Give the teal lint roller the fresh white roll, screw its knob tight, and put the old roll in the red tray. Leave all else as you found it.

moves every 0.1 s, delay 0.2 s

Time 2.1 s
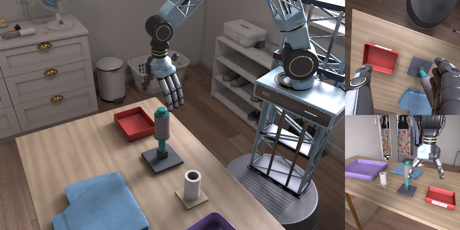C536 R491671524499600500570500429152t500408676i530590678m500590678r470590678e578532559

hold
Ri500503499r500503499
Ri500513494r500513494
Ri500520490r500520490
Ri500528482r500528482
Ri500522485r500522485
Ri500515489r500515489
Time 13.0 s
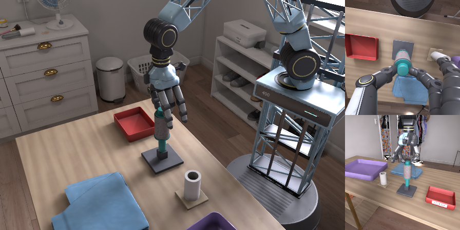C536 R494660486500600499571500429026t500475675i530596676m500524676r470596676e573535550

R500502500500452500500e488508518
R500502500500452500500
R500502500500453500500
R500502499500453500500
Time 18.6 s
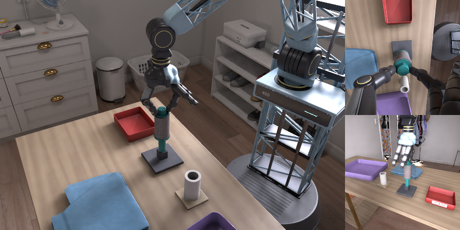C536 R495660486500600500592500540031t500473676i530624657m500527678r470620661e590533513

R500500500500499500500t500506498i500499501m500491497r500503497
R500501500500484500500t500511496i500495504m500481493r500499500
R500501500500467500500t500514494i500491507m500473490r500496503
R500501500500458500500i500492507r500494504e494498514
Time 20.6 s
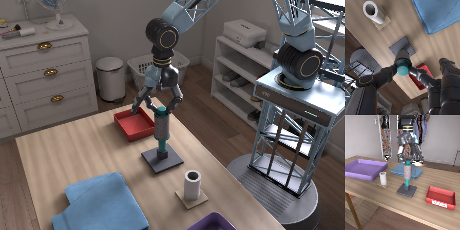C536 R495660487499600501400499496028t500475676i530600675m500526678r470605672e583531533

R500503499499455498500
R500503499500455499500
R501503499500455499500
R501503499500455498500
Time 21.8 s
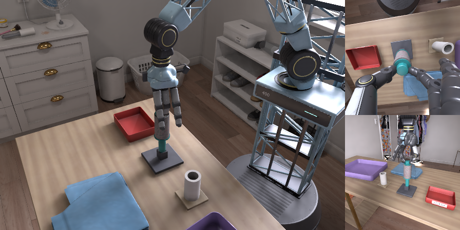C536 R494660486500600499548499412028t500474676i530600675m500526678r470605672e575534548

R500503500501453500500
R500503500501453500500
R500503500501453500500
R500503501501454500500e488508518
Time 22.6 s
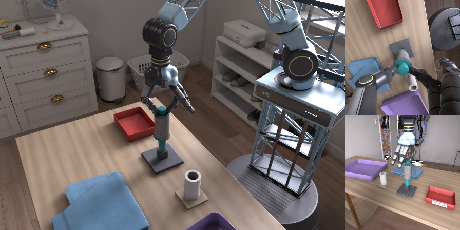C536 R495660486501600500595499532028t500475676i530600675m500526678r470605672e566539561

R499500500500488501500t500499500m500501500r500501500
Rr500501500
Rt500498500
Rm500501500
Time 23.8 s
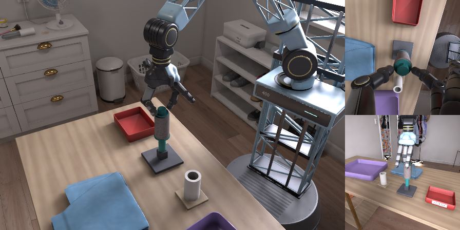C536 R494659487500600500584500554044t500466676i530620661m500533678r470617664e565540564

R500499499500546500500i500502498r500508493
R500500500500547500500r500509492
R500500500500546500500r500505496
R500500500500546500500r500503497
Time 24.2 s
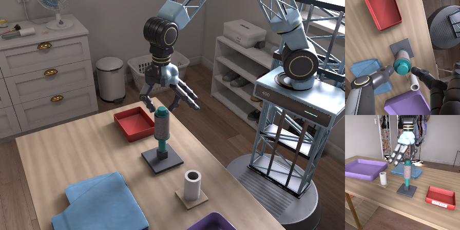C536 R495659486500600500600500493044t500466676i530624657m500533678r470622659e570537557

R500500500501546500500
R500500500501545500500r500501499
R500499500500545501500
R500500500500545501500e507497490
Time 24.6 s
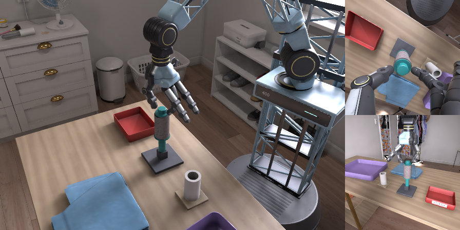C536 R495659486500600500572500431044t500466676i530624657m500533678r470625657e574534550

R501500500501544500500
R500500500501544500500
R500499500500544500500
R501500500500544500500
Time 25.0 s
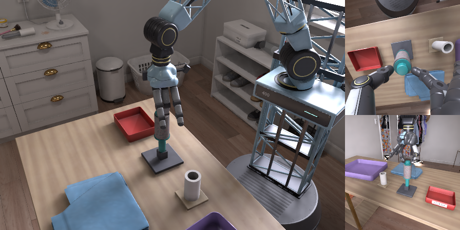C536 R494659486500600500513500401044t500466676i530624657m500533678r470625657e577533545

R500500500500544500500
R500500500500544500500
R500499500500544501500
R500500500501544501500
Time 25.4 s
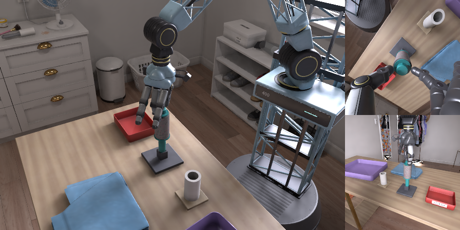C536 R495659486500600500448500415044t500466676i530624657m500533678r470625657e579532540

R501500499501545500500
R500500500500545500500
R500500501500544500500
R500500500500544500500e503499493
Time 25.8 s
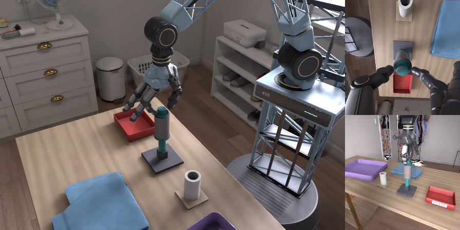C536 R495659486500600500406500466044t500466676i530624657m500533678r470625657e582531535

R500500499500544500500
R500500500501544501500
R500500500501544501500
R500500499500544500500
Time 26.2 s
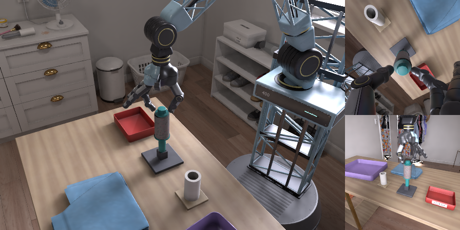C536 R495659486500600500405500532044t500466676i530624657m500533678r470625657e584531531

R500500500500545500500
R500500501500545500500
R501500500501544500500
R500500500501544500500
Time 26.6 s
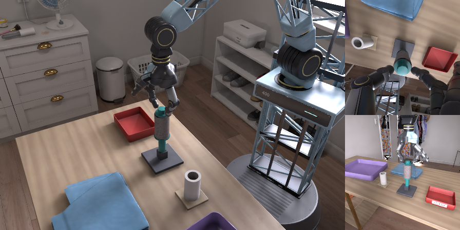C536 R495659486500600500446500584044t500466676i530624657m500533678r470625657e586531526

R500500499501544501500e503500493
R500500499500544501500
R500500500500544500500
R500500500500544500500
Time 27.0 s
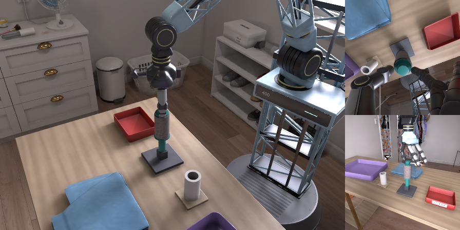C536 R495659486500600500510500599044t500466676i530624657m500533678r470625657e587531523

R500501500501545500500
R500501501501545500500t500503500m500496500
R500501499500544500500t500503499i500499501m500494498r500499501
R500501499500540500500t500501500i500501500m500498500r500499500
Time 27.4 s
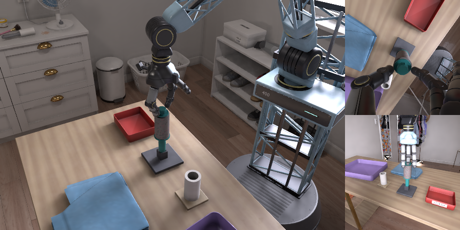C536 R495659486500600500571500571043t500466676i530624657m500532678r470625657e589532518

R500501501501524500500t500504500m500497500
Rt500506501m500495501r500501499
R500501500t500510500m500495500
Rt500505500m500495500r500501500
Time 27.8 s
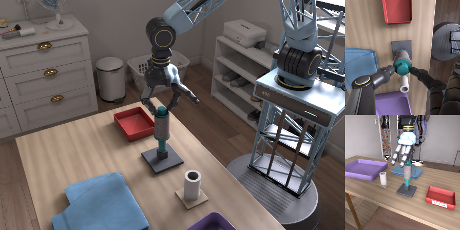C536 R495660486500600500592500539035t500470676i530625657m500528678r470624657e590532515

Rt500501500m500498500
Rt500505498i500499501m500489496r500496503
R500500500500496500500t500511496i500495504m500480493r500494505
R500501500499479500500t500515494i500491507m500475490r500493506
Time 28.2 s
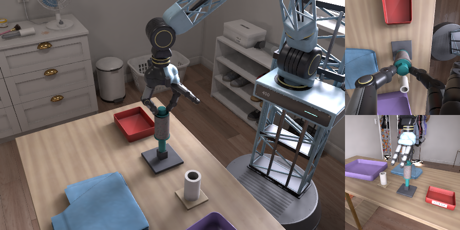C536 R495660486500600500592499540030t500473676i530624658m500526679r470624657e590532514

R500501500499463500500i500491507r500492506
R500501500499456501500i500492506r500492506
R499502500499455501500t500514495i500492505r500492506
R499502500499455500500i500492505r500492505
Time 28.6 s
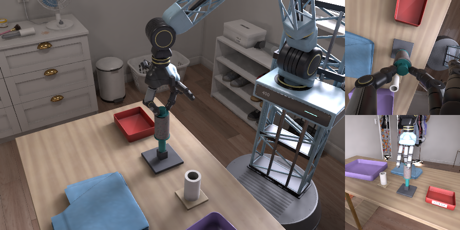C536 R495660486501600500565499576028t500474675i530614665m500526678r470615665e589532518

R499502500499455500500i500492505r500492505
R499502499499455501500i500492505r500492505
R500502499498455501500i500492505r500492505
R499502499498455500500i500493504r500492505
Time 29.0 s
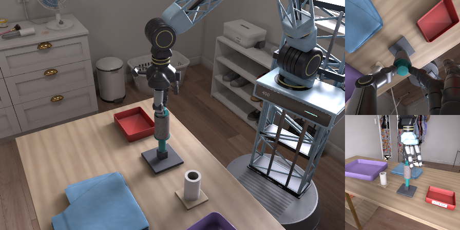C536 R495660486500600501503499600028t500474675i530605671m500526678r470606671e587531522

R499502499498455499500
R500502499499455500500
R500502499498455500500
R500502499498455499500
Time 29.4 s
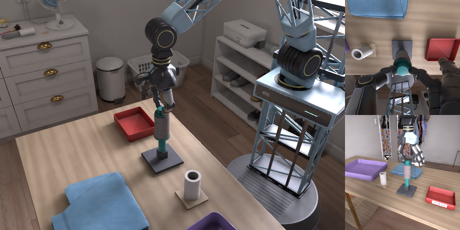C536 R495660487500600501440499580028t500474675i530598675m500526678r470599675e586531526

R499502499499456499500
R500502499499455499500
R500502499499455498500
R500502499499455498500
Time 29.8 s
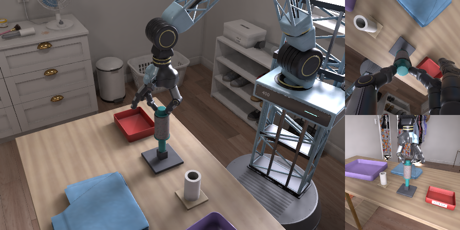C536 R495660487499600501403499525029t500474675i530598675m500526678r470598675e584531530

R501502499499455499500
R501502499499455499500e492502513
R501502499500455498500
R501502499500455498500
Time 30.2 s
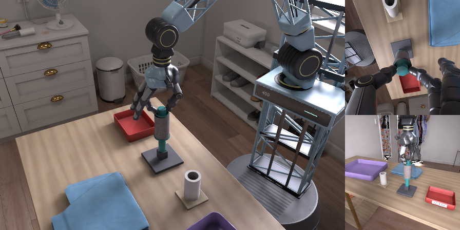C536 R494660487498600500409498459029t500474675i530598675m500526678r470598675e582531535

R501502499500455498500
R501502499500455498500
R501502499501455499500
R501502500501455499500
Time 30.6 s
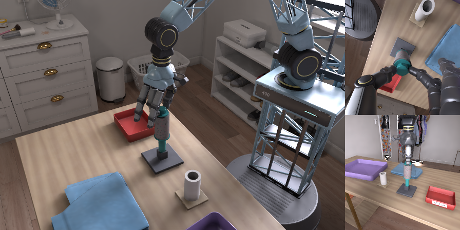C536 R494660486499600499455499411029t500474675i530598675m500526678r470598675e579532539

R501502500501455499500
R501502500501455499500e490504514
R501502500501455499500
R501502501501455499500
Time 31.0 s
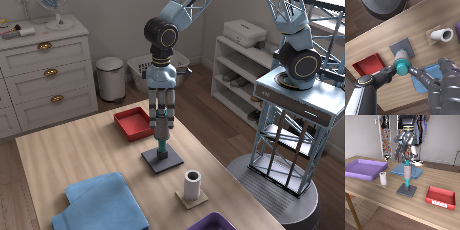C536 R494660486499600499521500402029t500474675i530598675m500526678r470598675e577533545

R501502501501456500500
R501502501501455500500
R501502501501454500500
R501502501500454500500
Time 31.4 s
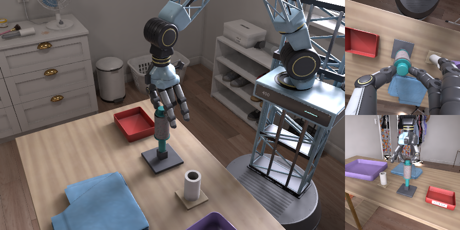C536 R495660486500600499577500436029t500474675i530598675m500526678r470598675e573534550

R500502501500454500500
R500501501501453500500
R500501501501453501500
R500501501500453501500e489509519
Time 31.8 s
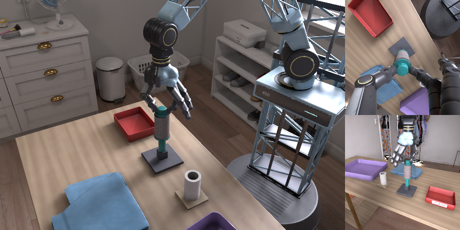C536 R495660486501600500600499501029t500474675i530598675m500526678r470598675e569537556

R500501501500456500500t500511497i500499500m500481494
R499500501500473500500t500504499m500494498
R500499500t500499500i500501500m500501500
R500499501500499501500i500501500
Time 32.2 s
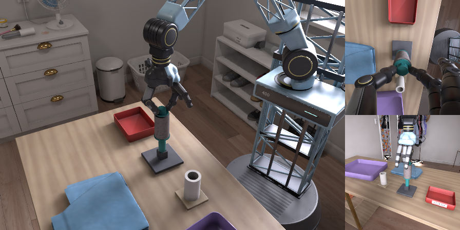C536 R495660486501600500583499556029t500474675i530597676m500526678r470598675e565540563

R500499501t500499500m500501500
Rt500499500m500502500
Rt500497500m500504500
R500500500499504500500t500493500i500509495m500506500r500509495
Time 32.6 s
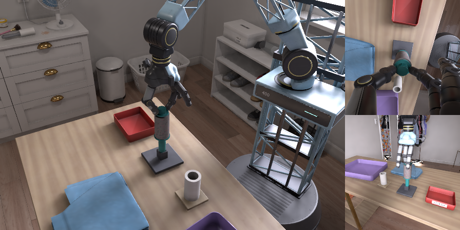C536 R495659486500600501582500557032t500472676i530598675m500527678r470598675e565540563

R500499500500520500500t500493500i500514491r500515491
R500498500500537500500t500495500i500519487r500519487
R500498499500545500500t500498500i500517487m500501500r500517488
R500498500500546500500i500513490r500512491
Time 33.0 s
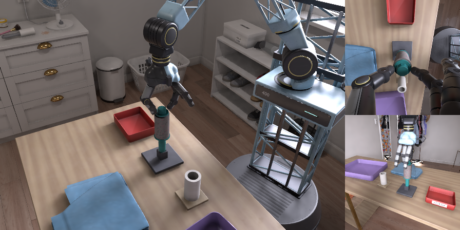C536 R495659486500600500595500531044t500466676i530610668m500533678r470611668e568538560

R500499500501546500500i500508494r500508493
R500499500501547501500i500504497
R500500500500547501500i500502499r500503498
R500499500500545500500r500503497
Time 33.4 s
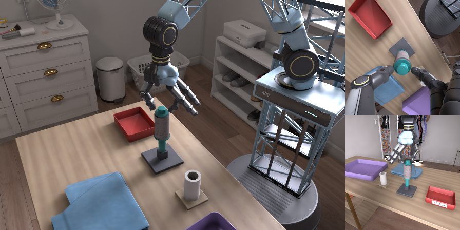C536 R495659486500600500593500462044t500465676i530624657m500533678r470621660e572535553

R500500500500544500500r500505496
R500500500501544500500r500502498
R501499500501544500500
R500500500500544500500
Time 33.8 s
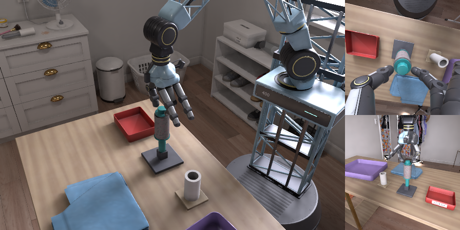C536 R495659486500600500548500412044t500465676i530624657m500533678r470624657e576533546

R500500500500545500500e505498492
R500500500500545500500
R500500500501544500500
R501500500501544500500
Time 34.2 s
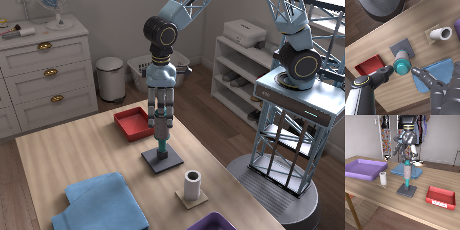C536 R494659486500600500482500402044t500465676i530624657m500533678r470625657e578532542

R500499499500544501500
R500499500500544501500
R500500500500544500500
R500501500500544500500
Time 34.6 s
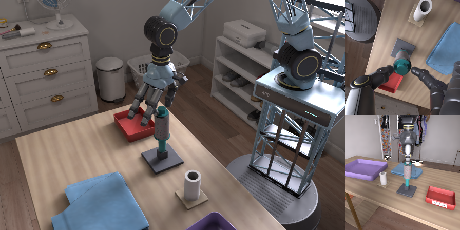C536 R495658486500600500425500434044t500465676i530624657m500533678r470625657e581531537

R500500500501544500500
R501500500501545500500
R500500499500545501500
R500500500500544501500e504499494
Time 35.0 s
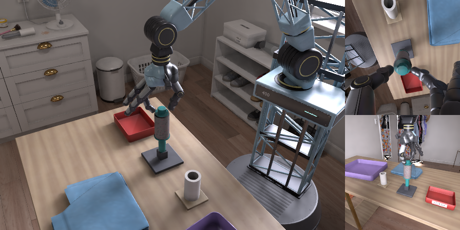C536 R495659486500600500400500496044t500465676i530624657m500533678r470625657e583531532

R500499500500544500500
R500500500500544500500
R500500500501544500500
R500500500501544500500
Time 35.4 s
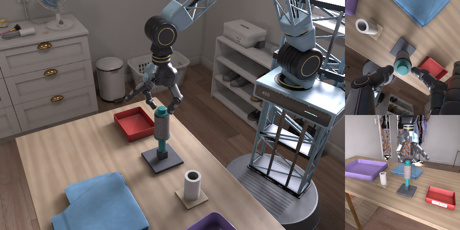C536 R494659486500600500419500559044t500465676i530624657m500533678r470625657e585531529

R500500500500544500500
R500500500500545501500
R500500500501545501500
R500500499501544500500
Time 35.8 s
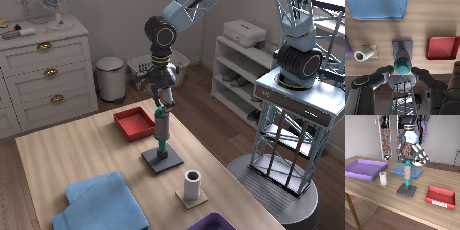C536 R495659486500600500474500597044t500465676i530624657m500533678r470625657e587531524

R500500499500544500500
R500500500500544500500
R500501500501544500500e503501492
R500501500501544500500t500502500m500497500
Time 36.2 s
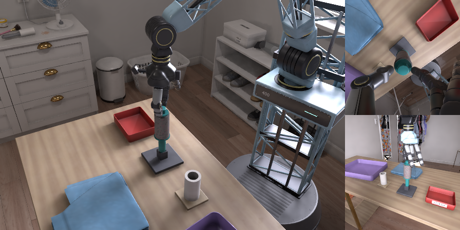C536 R495658486500600500540500592044t500465676i530624657m500533678r470625657e589531520

R500501501500544500500m500496499
R501501500500542500500t500506499i500496504m500490498r500496504
R500501500501528500500t500502500i500500499m500498500r500501500
R499501500t500504500i500501499m500497500
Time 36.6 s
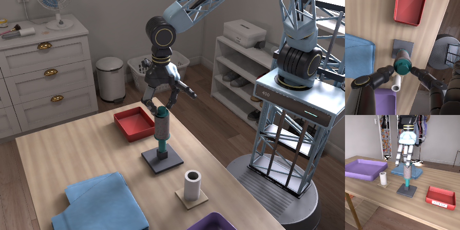C536 R495659486500600500588500548038t500467676i530624658m500529678r470624657e590532516

R500501500500501500500t500506501m500497501
Rt500509500
R500500500t500504500m500501500
Ri500499501m500497499
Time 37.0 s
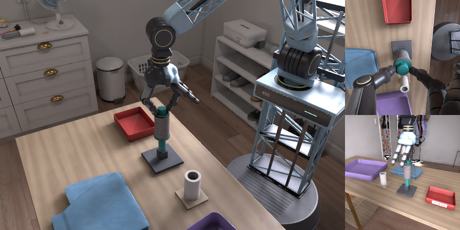C536 R495660486500600500592500540030t500473676i530625656m500526678r470624657e590532514

R500500500500498500500t500506498i500495504m500487496r500498502
R500500500500483500500t500512495i500493506m500478492r500494505
R500501500500466500500t500515494i500493506m500475490r500490508
R500501499499457500500i500492506m500475491r500491507
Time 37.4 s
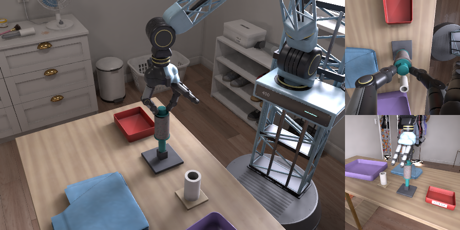C536 R495660486500600500587500549029t500474676i530621660m500526678r470622659e590532515

R500501499499455500500t500514495i500492506r500492506
R500501499499455500500i500492506r500492505
R500501499499455501500i500492505r500492505
R500501500498455501500i500492505r500492505
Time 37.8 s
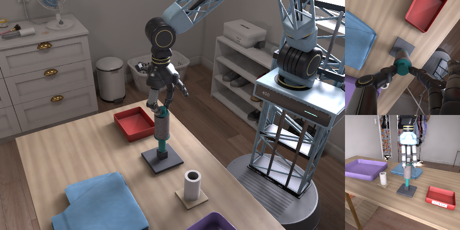C536 R495660486501600501539499592028t500475675i530612667m500526678r470612667e588532519

R500501500498455500500i500492505r500492505
R500501500499455499500i500492505r500492505e494499514
R500501499499455500500i500492504r500494503
R500501500498456500500
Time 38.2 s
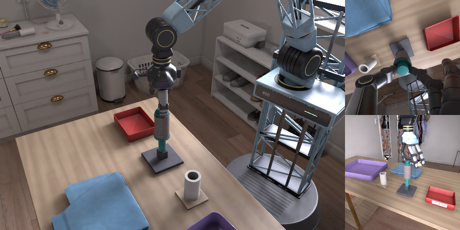C536 R495660486500600501472499596028t500475675i530603673m500526678r470602673e587531524

R500501500498456499500
R500501499499455499500i500496501r500498501
R500501499499455499500
R500501500499456498500
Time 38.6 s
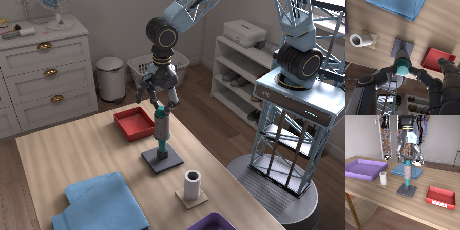C536 R495659487499600501418499558028t500475675i530597675m500526678r470598675e585531528

R500501500499456498500
R500501499499455498500
R500501499499455499500
R500501499500456499500e491502513
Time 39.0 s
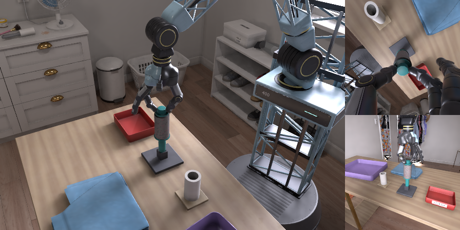C536 R495659487499600500400499494028t500475675i530594676m500526678r470597676e583531533

R500501499500456498500
R500501500500455498500
R500501499500455499500
R500501499501456499500
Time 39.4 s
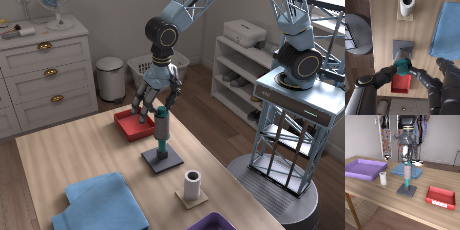C536 R494659487499600500426499433028t500474675i530594676m500526678r470597676e581531538

R500501499501456499500
R500501500501455499500
R501501500501455499500
R500501500501455499500
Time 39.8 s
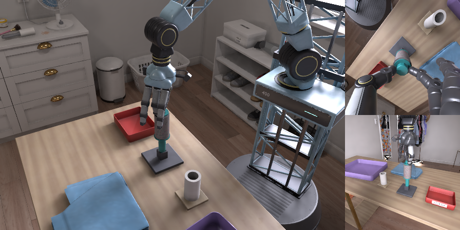C536 R494659486499600499484499401028t500474675i530594676m500526678r470597676e578532542

R500501500501456499500
R500501500501456499500
R500501500501456500500e490505514
R500501500500455500500
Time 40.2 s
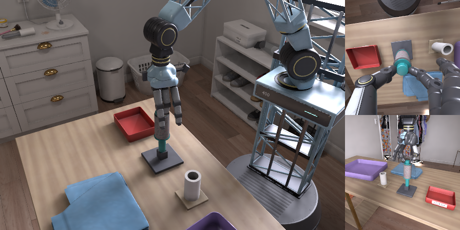C536 R494659486500600499549499413028t500474675i530594676m500526678r470597676e575533547

R500501500500455500500
R500501500500454501500
R500501500500453501500
R500500500501453501500
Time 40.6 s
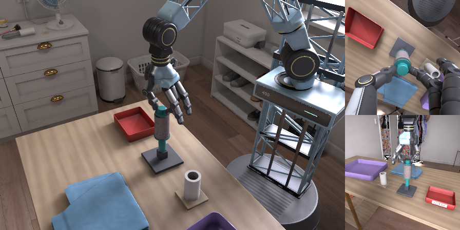C536 R495659486501600499593499463028t500474675i530594676m500526678r470597676e571536554

R500500500501454501500
R500499500500454500500
R500499500499455500500
R500497500500469500500
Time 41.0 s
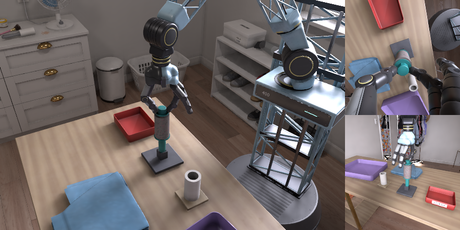C536 R495659486500600500595500532028t500475675i530594676m500526679r470597676e567539560

R500495500500488500500
R500492499
R500490500
R500492500
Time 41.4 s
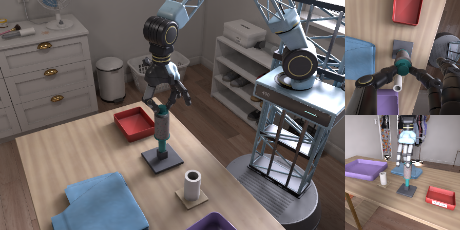C536 R495657486500600500582500557027t500476675i530594676m500527679r470597676e566539563

hold
hold
hold
R501494500500503500500
